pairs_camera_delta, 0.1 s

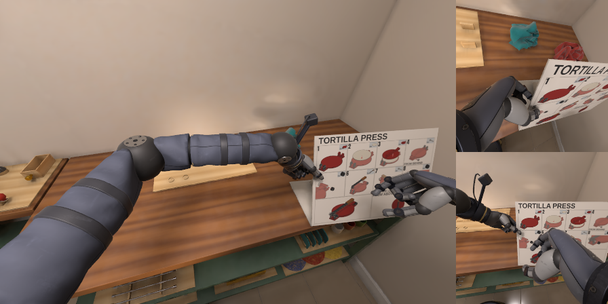R 352 112 385, -58 55 60, 17 -63 75, 22, tips 15 21 124, 15 73 125, 6 43 74, -10 41 66, -21 39 59. L 280 72 540, 80 58 18, 10 17 -98, 7, tips 15 -31 124, 15 -63 126, 7 -44 74, -10 -40 66, -21 -39 59. Base. Head 0 40. Camera 560, 0 -76 -65

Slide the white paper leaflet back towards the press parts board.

R: position x=+0 y=+0 z=+0 grip=-1 thumb thumb_x=+0 thumb_y=-1 thumb_z=+0 index index_x=+0 index_y=+0 index_z=+0 middle middle_x=+0 middle_y=+0 middle_z=-1 ring ring_x=+0 ring_y=+0 ring_z=+0 little little_x=+0 little_y=+0 little_z=+0 | L: position x=+0 y=+0 z=+0 grip=-5 thumb thumb_x=+0 thumb_y=-3 thumb_z=+0 index index_x=+1 index_y=+5 index_z=+0 middle middle_x=+0 middle_y=+0 middle_z=+0 ring ring_x=+0 ring_y=+0 ring_z=+0 little little_x=+0 little_y=+0 little_z=+0 | base forward=+0 left=+0 turn_left=+0.0 | head pan=-0.1 tilt=+0.1
